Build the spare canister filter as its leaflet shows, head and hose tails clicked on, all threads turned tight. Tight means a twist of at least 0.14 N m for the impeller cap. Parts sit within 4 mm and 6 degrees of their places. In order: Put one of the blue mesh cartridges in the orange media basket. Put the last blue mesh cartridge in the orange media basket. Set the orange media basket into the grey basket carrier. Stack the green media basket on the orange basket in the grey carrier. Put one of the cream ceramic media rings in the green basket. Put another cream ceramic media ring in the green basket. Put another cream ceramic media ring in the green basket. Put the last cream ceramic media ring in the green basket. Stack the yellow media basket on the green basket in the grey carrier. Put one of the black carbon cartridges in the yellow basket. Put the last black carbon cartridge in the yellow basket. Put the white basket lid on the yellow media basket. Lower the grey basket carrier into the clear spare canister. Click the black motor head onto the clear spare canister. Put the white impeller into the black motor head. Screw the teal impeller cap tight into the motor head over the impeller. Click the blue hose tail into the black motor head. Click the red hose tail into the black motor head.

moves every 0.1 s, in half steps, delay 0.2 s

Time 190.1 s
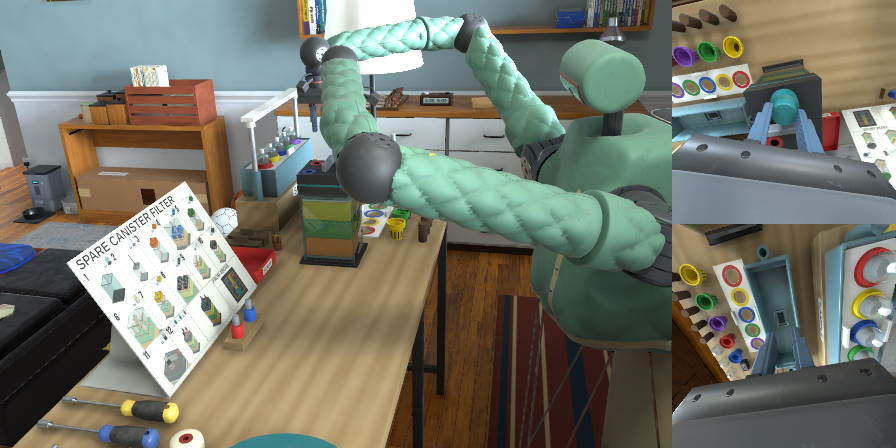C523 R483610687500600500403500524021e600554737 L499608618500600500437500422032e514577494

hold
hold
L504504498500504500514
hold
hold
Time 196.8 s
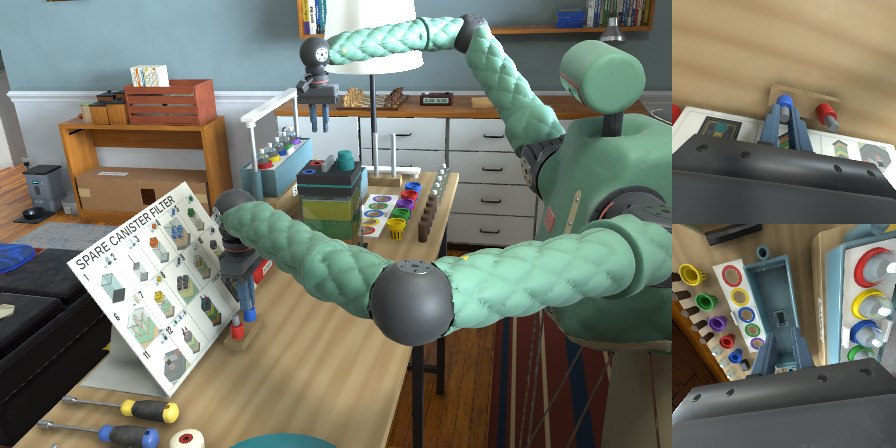C523 R483610687500600500403500524021e600554737 L445664536500600500474500404013e524607437

L502496498
L502486498
L502476498
L502472498e495484514
L504462498e495478516
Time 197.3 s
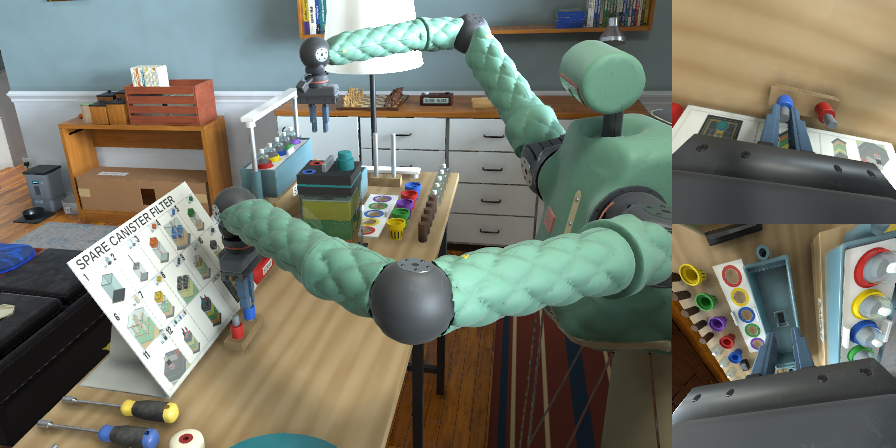C523 R483610687500600500403500524021e601554737 L445662536500600500474500404013e524607437

L504446498
L507434509
L512422525
L520420542
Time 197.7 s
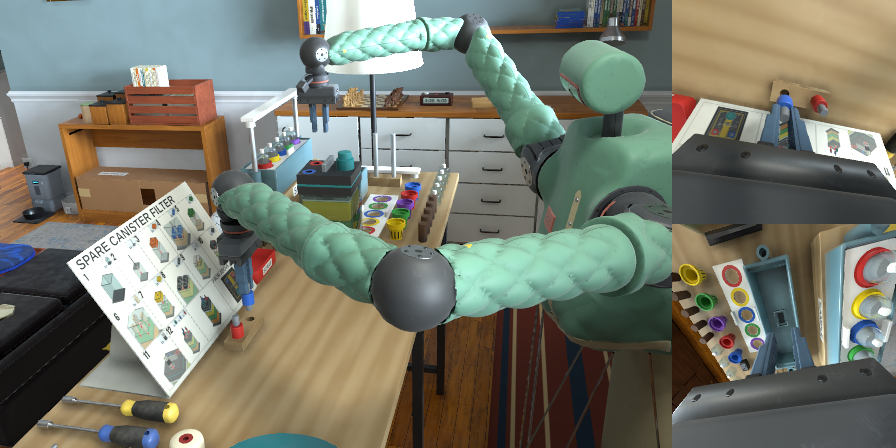C523 R483610687500600500403500524021e601554737 L445652537500600500474500404013e525602437

L525422555
L528430563e483460555
L530434567e482460559
L534434569e482464561
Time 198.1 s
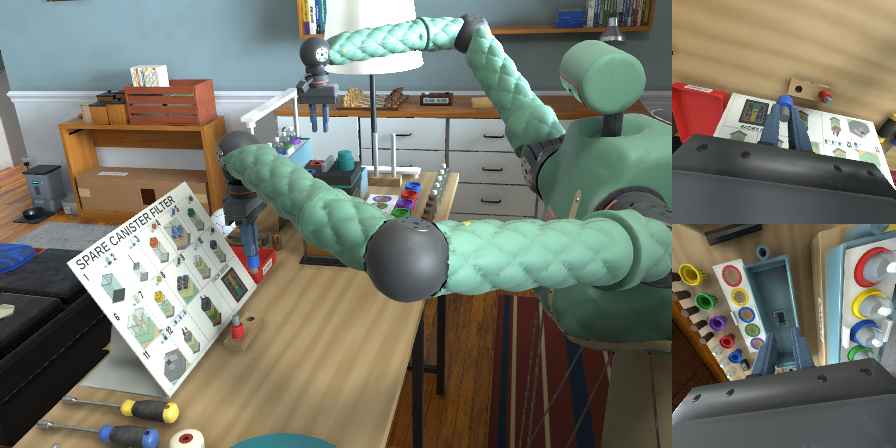C523 R483610688500600500403500524021e601554737 L449635547500600500474500404013e524594443

L535436574e482466567
L535442576e483468569
L533446573e483470571
L535444576e485470573
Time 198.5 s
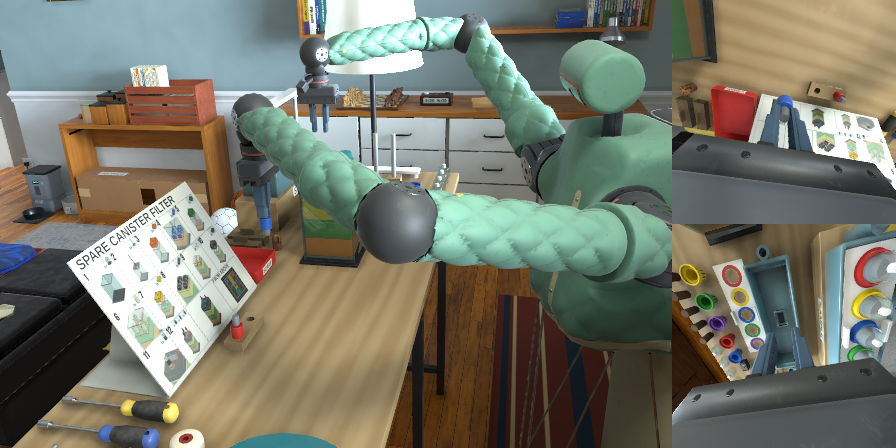C523 R483610687500600500403500524021e600554737 L456621563500600500474500404013e521585454

L535446578e487470575
L536450582e489470579
L537454578
L537454580
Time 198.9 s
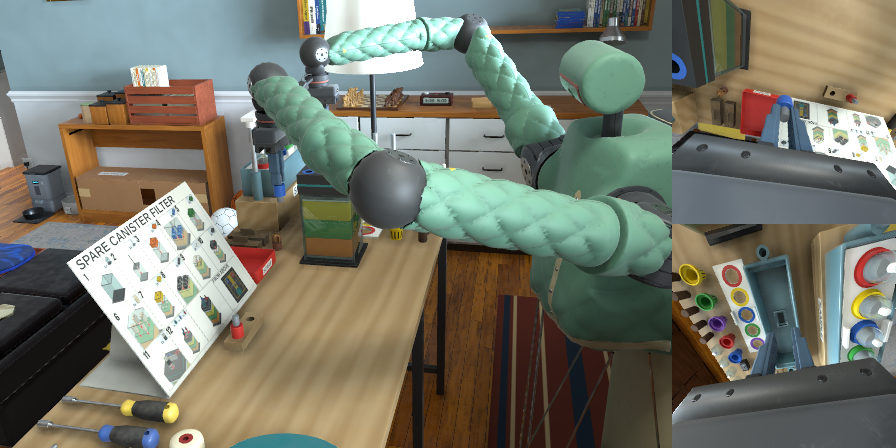C523 R483610687500600500403500524021e600554737 L463609581500600500474500404013e519577467

L538456582
L537464580
L535470576
L530482565e499486572
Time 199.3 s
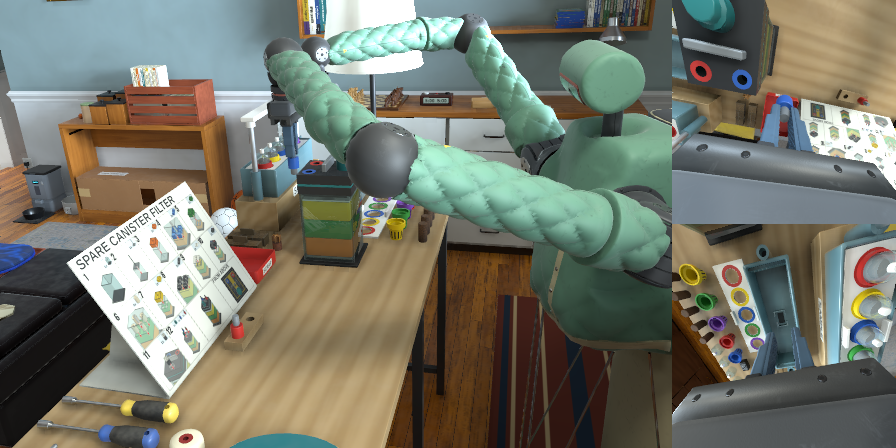C523 R483610687500600500403500524021e600554737 L470599599500600500474500404013e518570482

L525496553e498492562
L519504536
L510512517
L506512503
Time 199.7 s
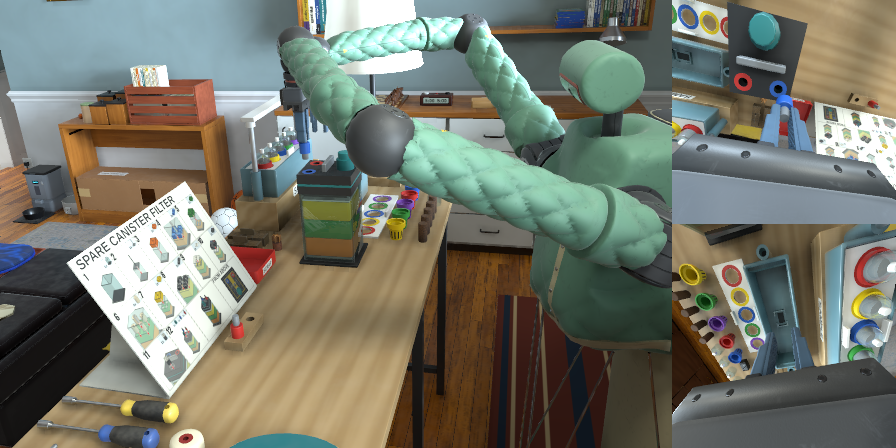C523 R483610688500600500403500524021e600554737 L476596613500600500474500404013e519566495

L504506498
hold
hold
hold
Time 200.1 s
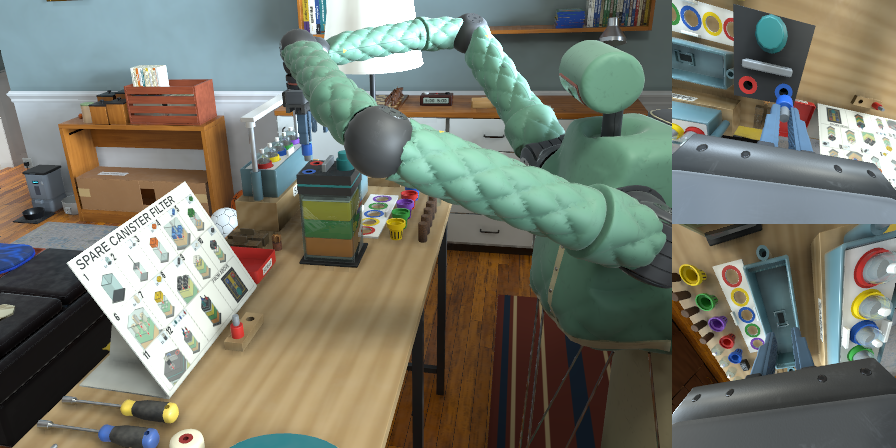C523 R482610687500600500403500524021e600554737 L477598615500600500474500404013e518567496

hold
hold
hold
hold
hold
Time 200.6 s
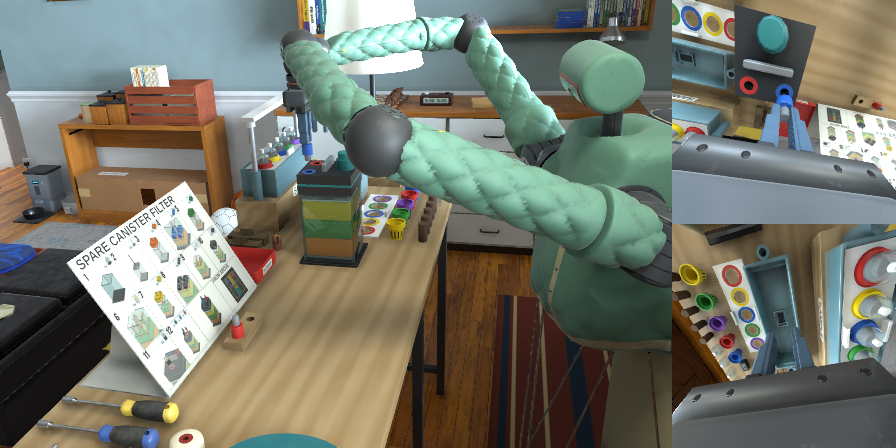C523 R483610688500600500403500524021e600554737 L477598615500600500474500404013e518567497

L504500496
hold
hold
hold
L502514498
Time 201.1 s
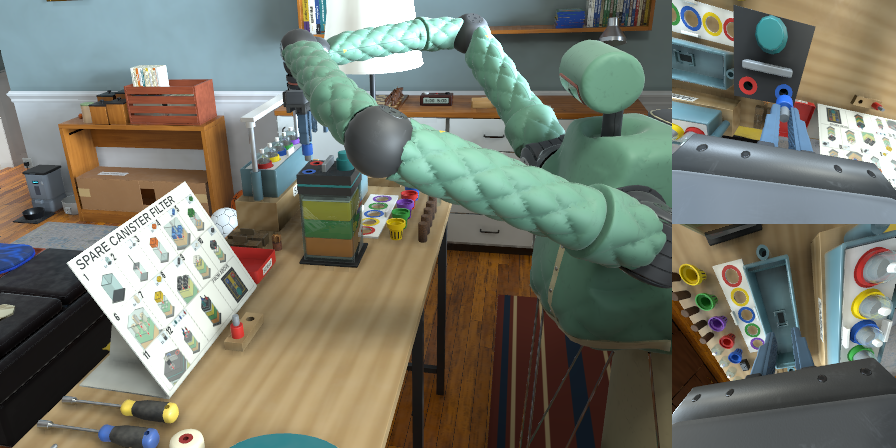C523 R483610687500600500403500524021e600554737 L477598615500600500474500404013e518567496

L502528498
L502534498
L502532498
L504530498
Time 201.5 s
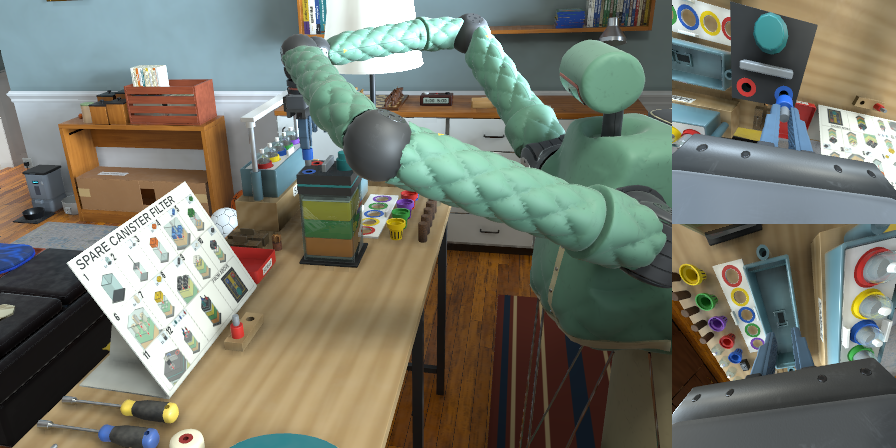C523 R483610687500600500403500524021e600554737 L477601615500600500474500404013e517568496

L504526498
L504520496
L504514496
L502508498
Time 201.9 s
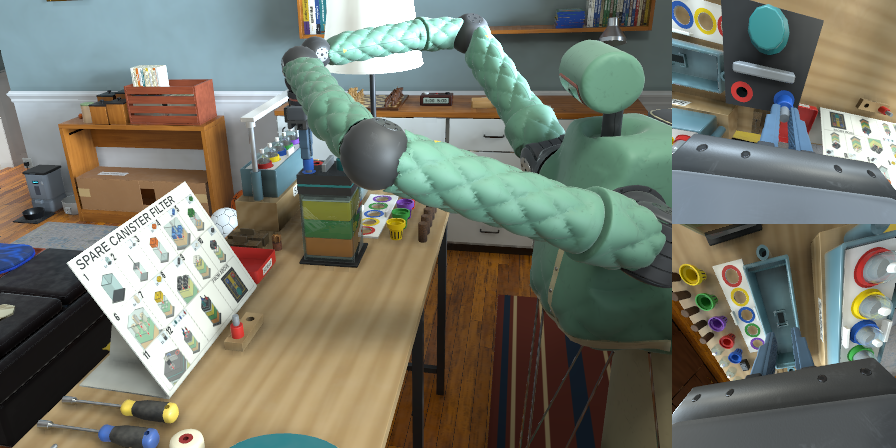C523 R483610687500600500403500524021e600554737 L477608615500600500474500404013e516572495

hold
hold
L502512496
L502518496
L502526496
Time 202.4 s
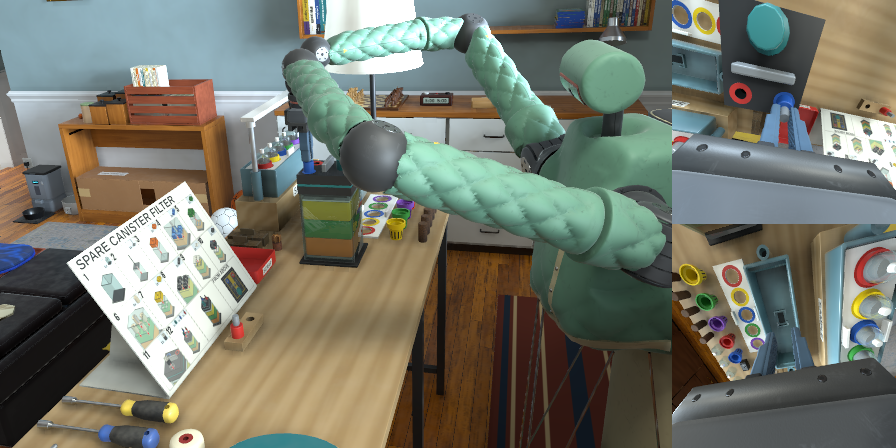C523 R483610687500600500403500524021e600554737 L477609615500600500474500404013e516572495

L502534498
hold
hold
L502522496
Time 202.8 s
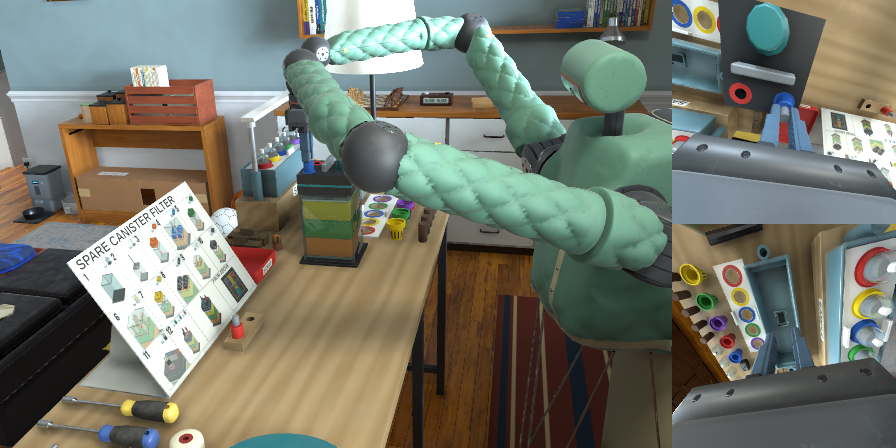C523 R483610687500600500403500524021e600554737 L477609615499600501474501404013e515573495

L502512496e499502512
L502504496
L502496496
hold
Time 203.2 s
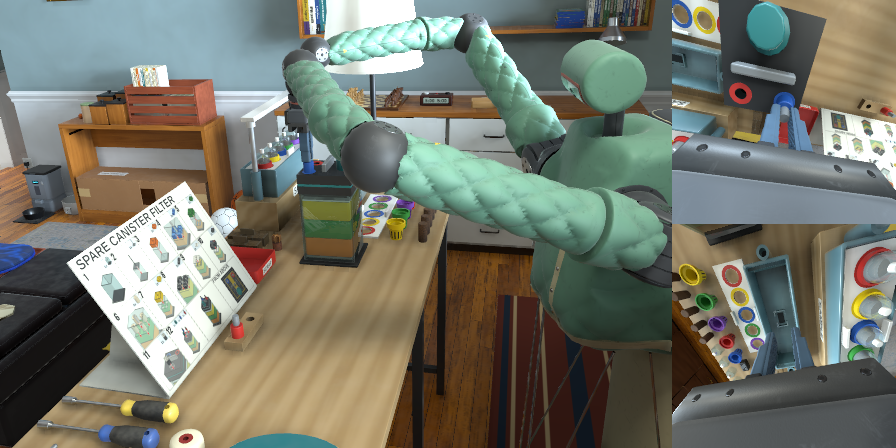C523 R483610687500600500403500524021e600554737 L477609615500600501474501404013e516572495

hold
hold
hold
hold
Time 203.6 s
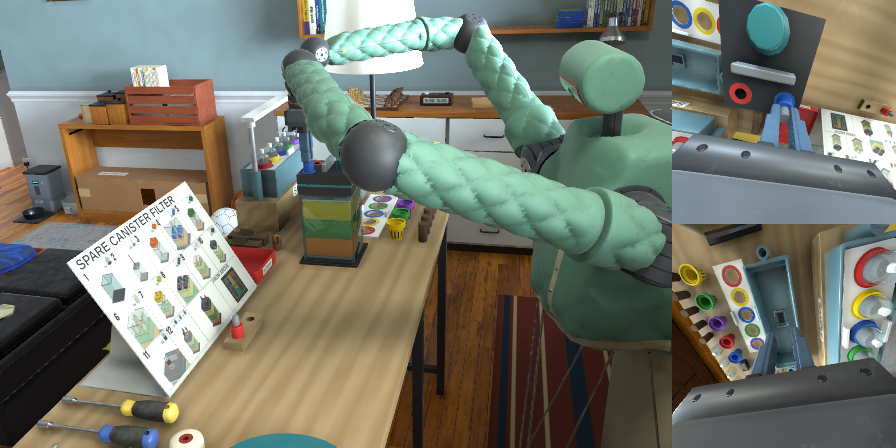C523 R482610687500600500403500524021e600554737 L477609615500600500474500404013e516572495

L502496496500500500513
hold
hold
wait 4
L504500498
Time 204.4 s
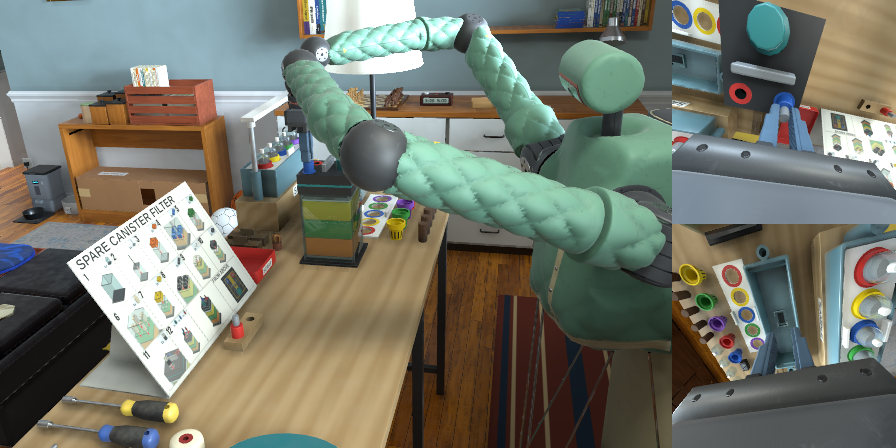C523 R483610687500600500403500524021e600554737 L477609615500600500474500404025e516572495

L504492498
L502476498
L501464494
L501462488
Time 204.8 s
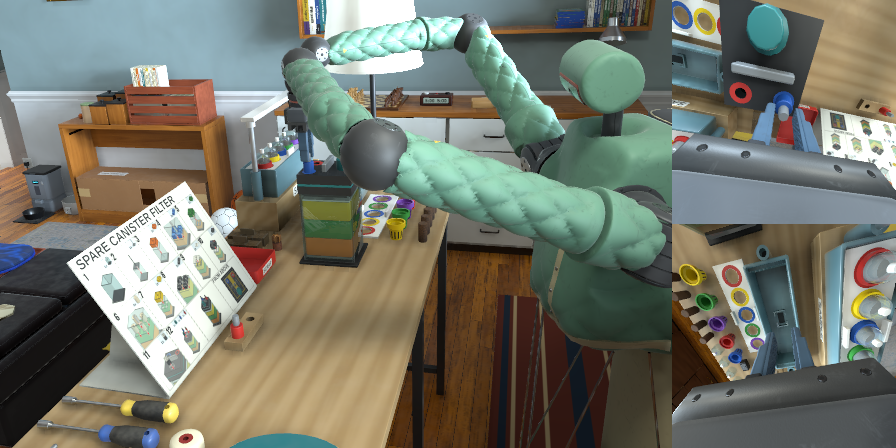C523 R483610687500600500403500524021e600554737 L477608615500600500474500404026e516571495

L494472473
L485488450
L475506429
L468518415e501514448
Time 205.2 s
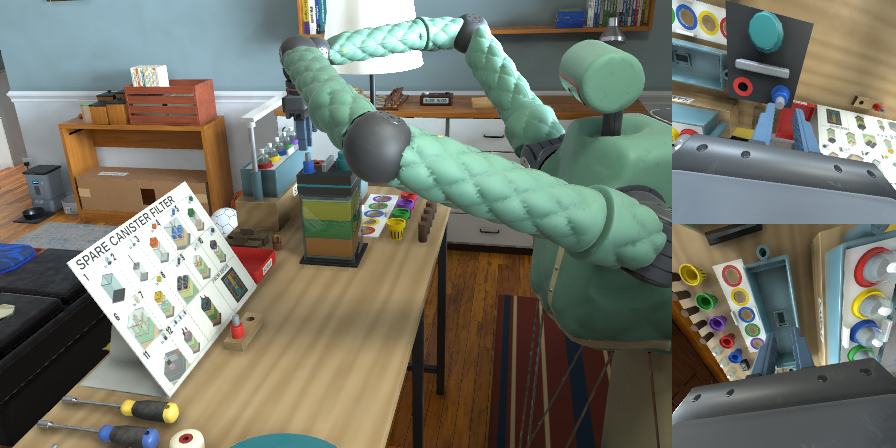C523 R483610688500600500403500524021e600554737 L476600612500600500474500404026e517569494

L464526408e501520444
L467528406
L468534411
L466538410
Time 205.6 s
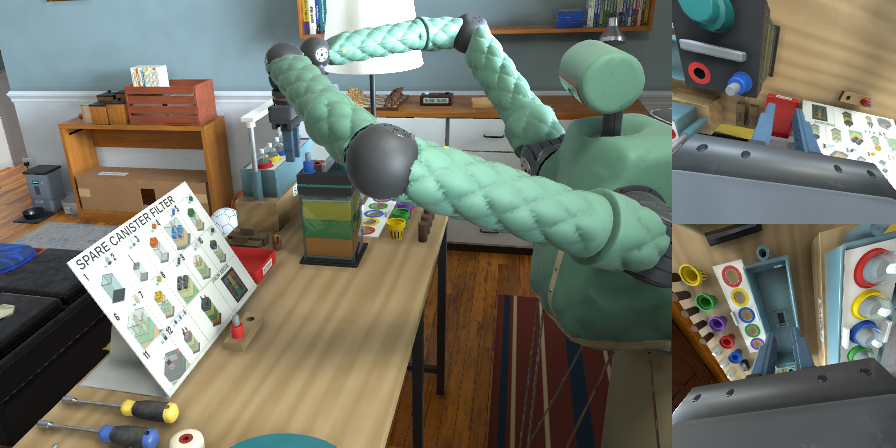C523 R482610687500600500403500524021e600554737 L469603595500600501474501404026e518571479

L468540411
L466542408e505530446
L468544411e507528450
L470544413
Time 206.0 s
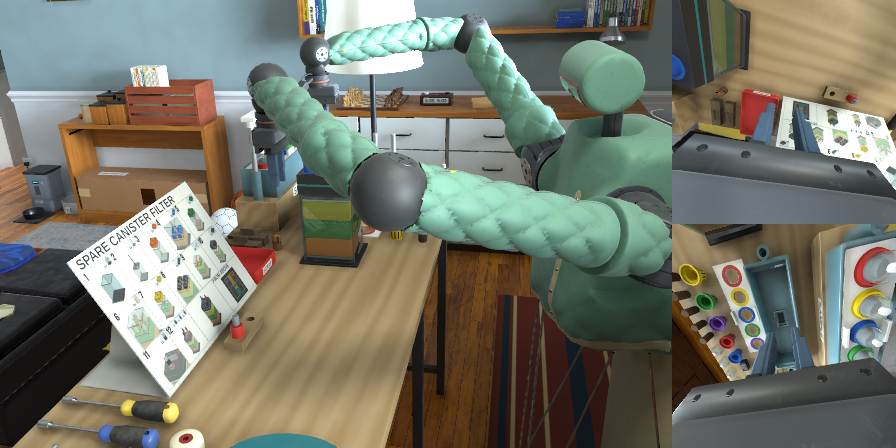C523 R483610688500600500403500524021e600554737 L461611575500600500474501404026e520578464

L468546415
L468548413
L470550415
L470552417
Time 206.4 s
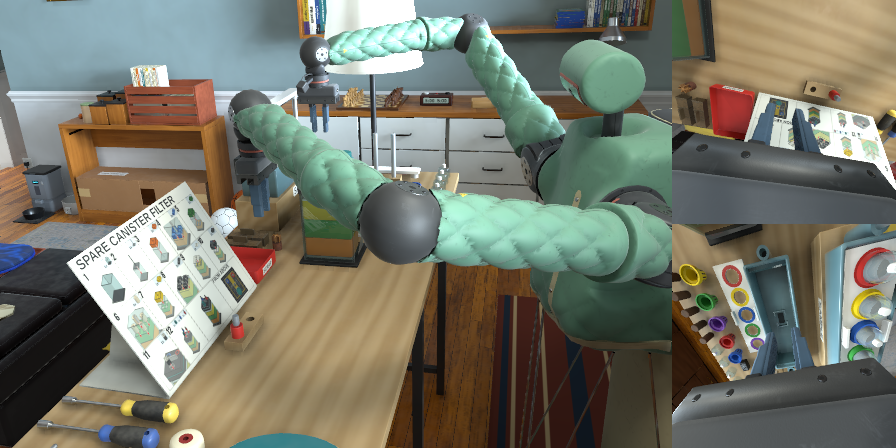C523 R483610687500600500403500524021e600554737 L453621556500600500474501404026e522585451

L471556419e509530467
L471558421
L473560425
L476562433
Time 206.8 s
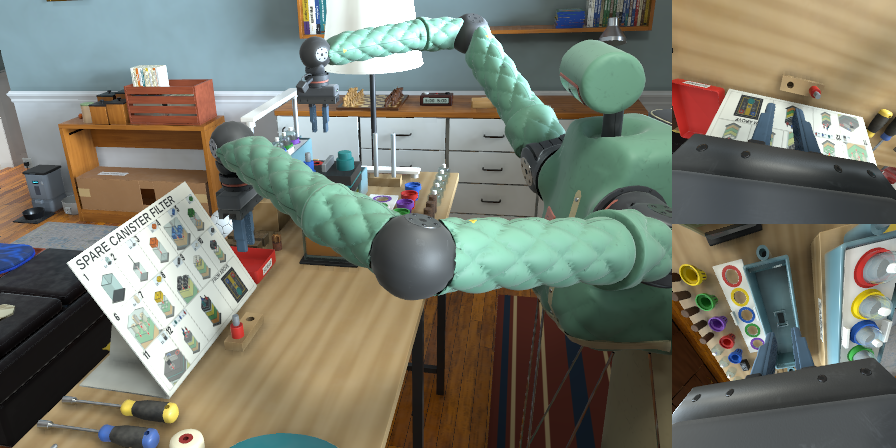C523 R483610687500600500403500524021e600554737 L446633538501600500474501404026e526592440

L481558446
L487552463
L494538477
L499528490
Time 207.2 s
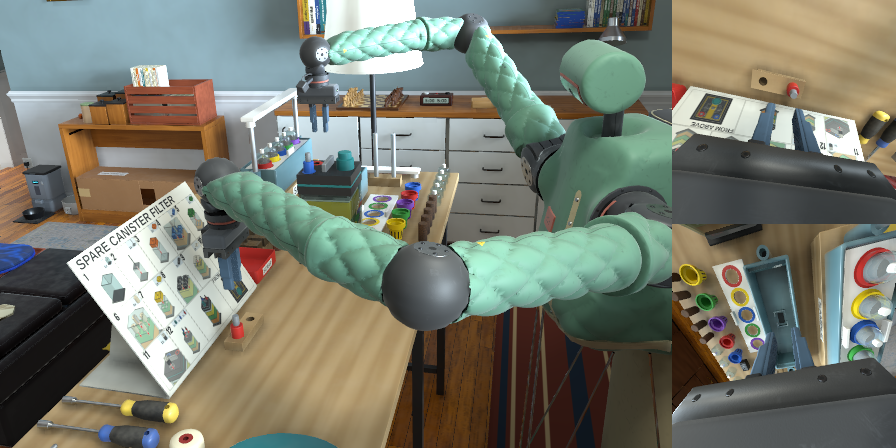C523 R483610687500600500403500524021e601554737 L441646524501600500474501404026e529600432

L502516496
hold
hold
hold
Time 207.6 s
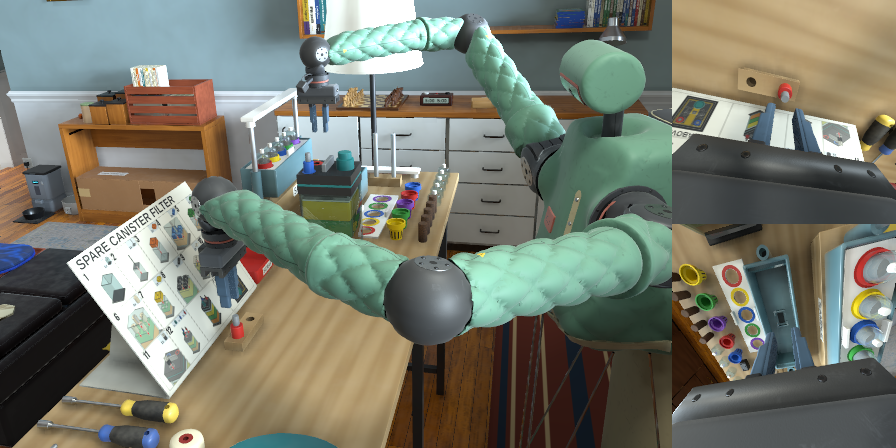C523 R483610687500600500403500524021e601554737 L439652521501600500474500404026e529603430

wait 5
L502500500
hold
hold
hold
